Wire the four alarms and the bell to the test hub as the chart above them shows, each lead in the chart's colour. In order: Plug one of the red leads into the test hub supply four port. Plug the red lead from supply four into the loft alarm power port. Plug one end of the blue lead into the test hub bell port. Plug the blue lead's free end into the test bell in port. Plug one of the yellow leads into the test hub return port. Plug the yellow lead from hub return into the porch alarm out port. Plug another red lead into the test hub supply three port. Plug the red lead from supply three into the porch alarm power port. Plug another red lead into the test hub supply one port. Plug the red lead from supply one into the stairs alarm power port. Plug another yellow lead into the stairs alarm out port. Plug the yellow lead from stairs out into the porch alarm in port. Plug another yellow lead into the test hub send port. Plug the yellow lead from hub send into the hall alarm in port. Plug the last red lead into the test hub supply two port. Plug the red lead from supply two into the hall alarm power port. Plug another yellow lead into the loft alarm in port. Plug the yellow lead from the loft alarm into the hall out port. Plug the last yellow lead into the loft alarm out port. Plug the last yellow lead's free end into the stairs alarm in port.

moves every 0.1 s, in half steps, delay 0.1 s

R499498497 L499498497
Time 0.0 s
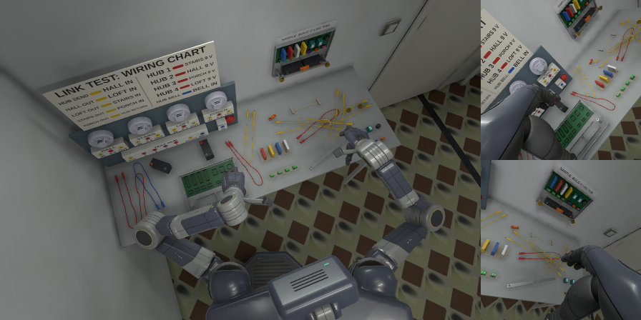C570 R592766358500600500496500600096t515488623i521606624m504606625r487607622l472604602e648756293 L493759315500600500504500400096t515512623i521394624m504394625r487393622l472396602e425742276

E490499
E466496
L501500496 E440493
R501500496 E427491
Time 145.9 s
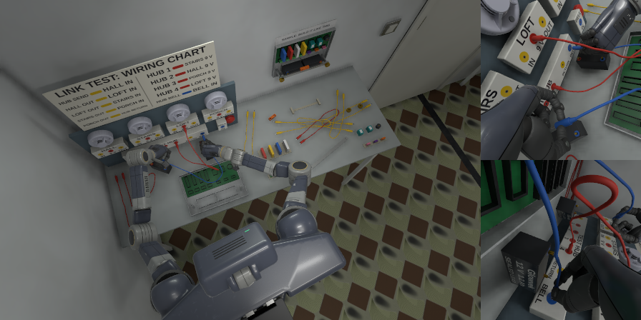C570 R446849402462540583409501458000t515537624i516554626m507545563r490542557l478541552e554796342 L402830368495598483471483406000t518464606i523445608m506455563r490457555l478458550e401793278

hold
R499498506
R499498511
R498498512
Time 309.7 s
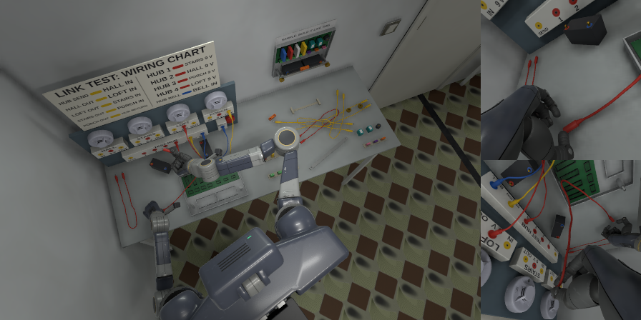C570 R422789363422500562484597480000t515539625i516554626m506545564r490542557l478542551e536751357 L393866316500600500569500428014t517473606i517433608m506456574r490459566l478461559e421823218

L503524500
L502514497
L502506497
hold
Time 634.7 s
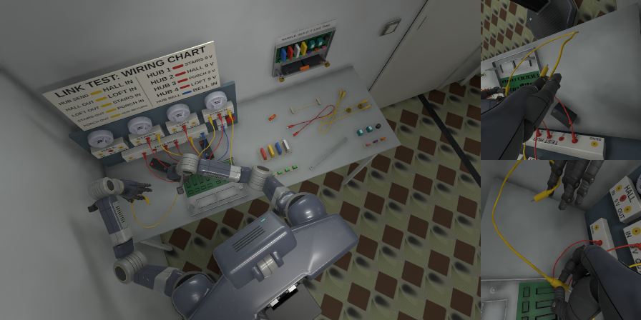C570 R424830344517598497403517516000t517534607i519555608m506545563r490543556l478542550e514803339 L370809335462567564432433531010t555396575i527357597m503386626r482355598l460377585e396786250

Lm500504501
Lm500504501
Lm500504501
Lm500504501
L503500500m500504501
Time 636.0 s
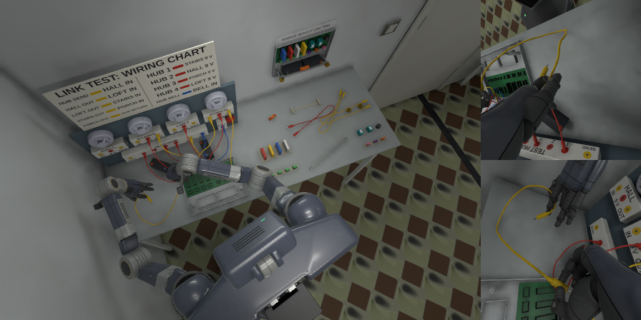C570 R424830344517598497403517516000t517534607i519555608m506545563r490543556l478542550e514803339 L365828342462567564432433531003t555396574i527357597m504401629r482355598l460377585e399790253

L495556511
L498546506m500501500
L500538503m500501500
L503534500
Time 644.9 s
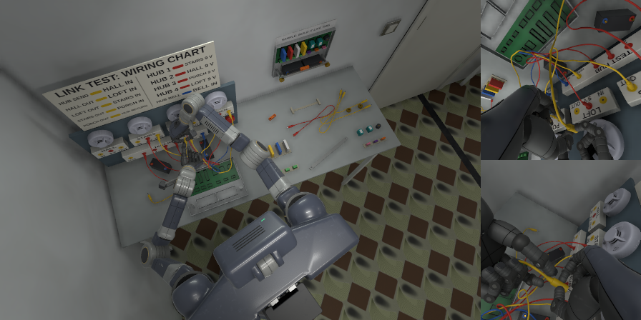C570 R432798380518598494404517479000t518534606i519555608m506545563r490543556l478542550e508772353 L435795372479500598474403494016t515475624i515432625m506457574r490460566l479461560e412803261

hold
Rt502511496 L503498500
hold
hold
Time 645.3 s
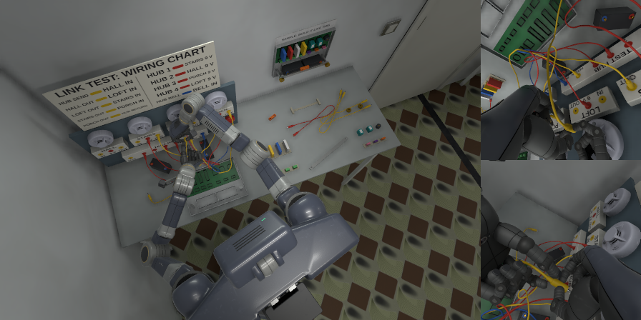C570 R432798380518598494404517479000t519534607i519555608m506545563r490543556l478542550e508772353 L435795373479500598474403494016t515475624i515432625m506457574r490460566l479461560e412802262

hold
hold
hold
hold
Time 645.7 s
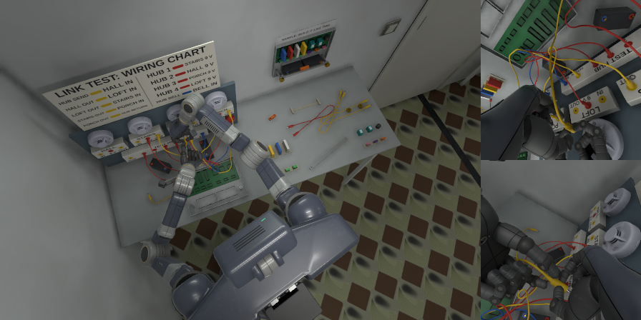C570 R432798380518598494404517479000t519534607i519555608m506545562r490543556l478542550e508772353 L435795373479500598474403494016t515475624i515432625m506457574r490460566l479461560e412802262

hold
L501500496t500499500i500501500
L499500494t500495500i500505500
L499500494
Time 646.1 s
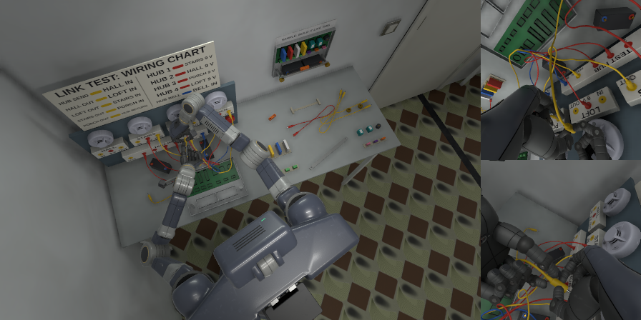C570 R432798380518598494404517479000t519534607i519555608m506545562r490543556l478542550e508772353 L434796372479500598475403494014t515473624i515433625m506457574r490460566l479461560e412802261

Li500505500
Lt500496500i501505500
Li501505500
Lt500497500i501505500
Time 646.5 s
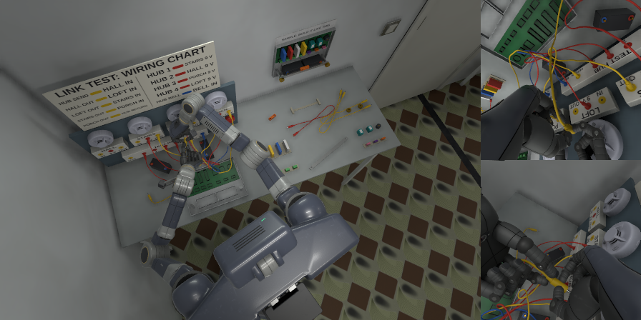C570 R432798380518598494404517479000t519534607i519555608m506545562r490543556l478542550e508772353 L434796372479500598474403494005t515468624i516440625m506457574r490460566l479461560e412803261

Lt500496500i500505500
Rt499512495i503486489 Lt500496500i500505500
L501498498t500496500
Lt500496500i500499500
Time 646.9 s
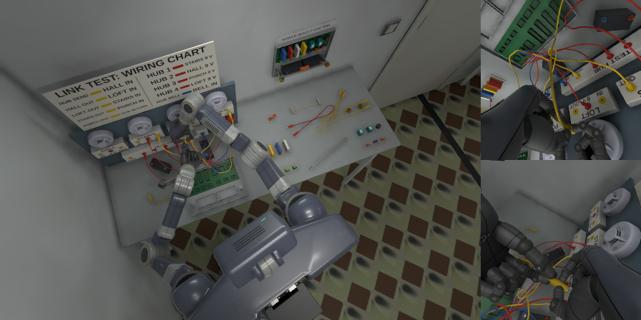C570 R432798380518598494404516479000t519534607i519555608m506545563r490543556l478542550e508772353 L434796372479500598474403495000t515464624i516444626m506457574r490460566l479461560e412803261

Lt500496500
Lt500498499i501505498
Lt501496498i502511497m500500497r500499498l500500498
Lt501494498i502512497r500500497l501500497
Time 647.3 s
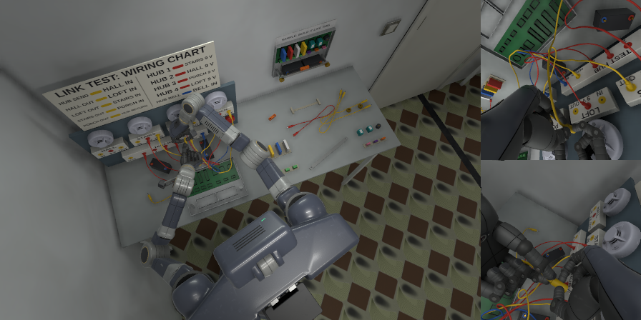C570 R432798380518598494404517479000t518534607i519555608m506545563r490543556l478542550e508772353 L434796372479500598474403495000t515463624i516445625m506457574r490460565l479461559e412803261

Lm500500497
Lm500500497r500500497l501499497
Rt500511495 Lm500500497r500500497
Rt500505498i501493495 Lm500500497l500500498
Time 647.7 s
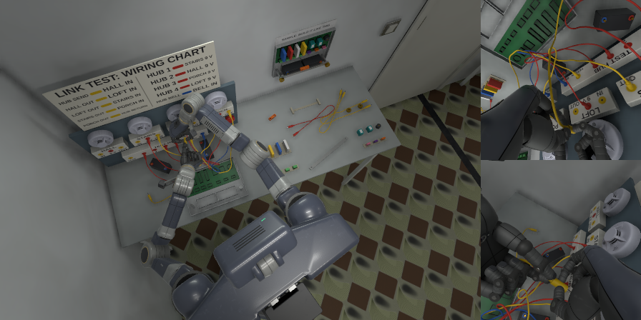C570 R432798380518598494404516479000t518534607i519555608m506545562r490543556l478542550e508772353 L434796372479500598474403495000t515463624i517446626m506457570r490460561l479460555e412803261

Rt500499500i500500501 Li501509497m500500497r500500497l500500498
Rt500498500i500502500
Rt500497501i500503500 Lt500492498m500500497r500499497l500499498
Rt500496500i500504499
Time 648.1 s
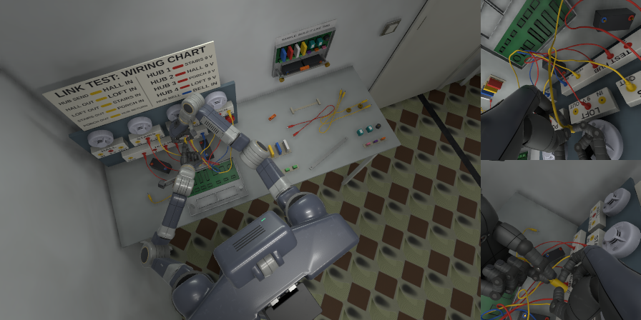C570 R432798380518598494404517479004t518532607i519557608m506545562r490543556l478542550e508772353 L434796372479500598474403495000t515463625i516446626m506456566r490460559l479460553e412803261

Rt499492500i499511500m500499503r500499502l500499502
Ri498510500m500499506r500499504l500499503 Lt501491497i502510497m500499498r500499499l500499499
Rt499498500i498506500m500500507r500497505l501498506
Rm500500506r500499506l501499503
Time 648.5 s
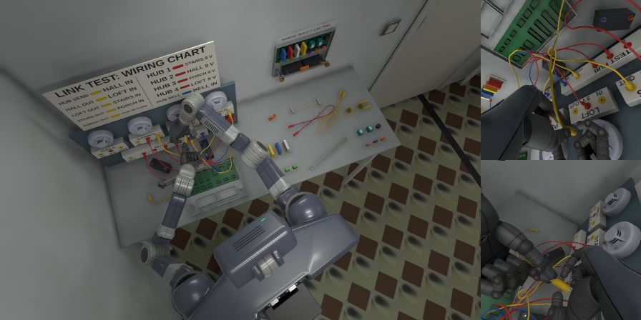C570 R432798380518598494404517479016t517525607i517567608m507544568r490541559l478540554e508772353 L434796372479500598475403494000t515463625i517446626m506456564r490458557l478459552e412803261

Rm500500506
R502494501t500501499r500501503l500500502
R501488506r500500502
R499474514r500500502
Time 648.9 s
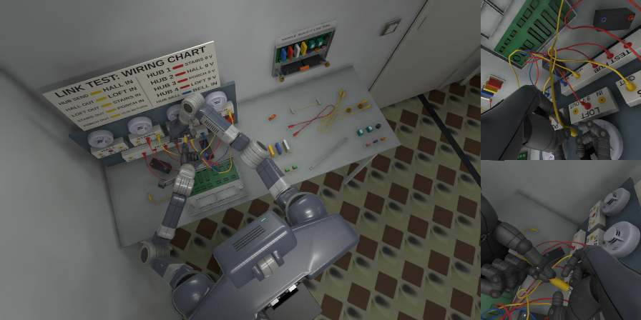C570 R432797381518598494404517479014t517527606i517567608m507544574r490541564l478540557e507771353 L434796372479500598475403494000t515463624i517447626m506455564r490458557l478458552e412803261

R499458526l500500502
R499452526r500500501 L496496492500498500500
R500460520 L487490483500494500500
R500476510 L471480469500486500500
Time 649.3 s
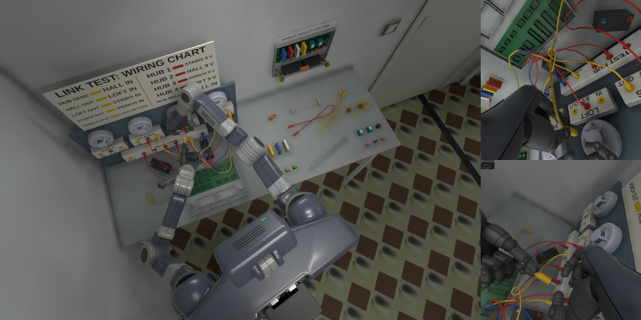C570 R431788387518598494404516479013t517527606i517567608m507544574r490540566l478540559e503758352 L433795371477500597475403494000t515463624i517447626m506455564r490458557l478458552e412803260

R502490501l501499501 L455470453500478500500
L445464443499472502500
L440460440499468502500
L440460440500468500500
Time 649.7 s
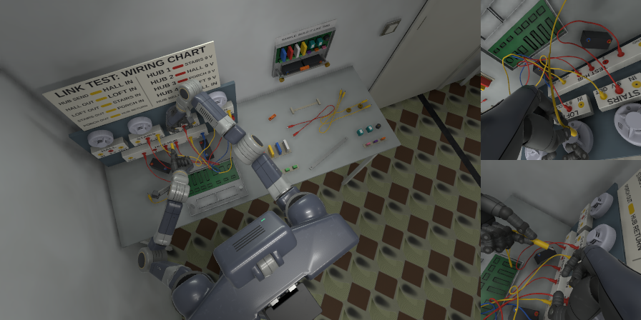C570 R431787388518598494404516479013t517527606i517567608m507544574r490540566l479539560e502755352 L420788359459500591477403490000t515463624i517447626m506455564r490458557l478458552e409802256

L443462442500470500500
L453468452500476500500
L469478468500484500500
L484488484500490500500
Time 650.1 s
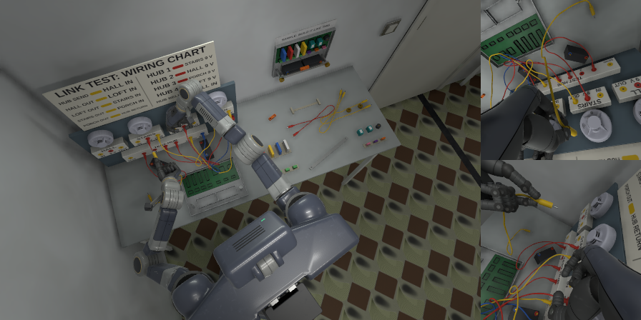C570 R431787388518598494404517479013t517527606i517567608m507544574r490540566l479539560e502755352 L410781349444500583478403486000t515463624i517447626m506455564r490458557l478458552e407801254

R505498496
hold
L504498498
L502498497
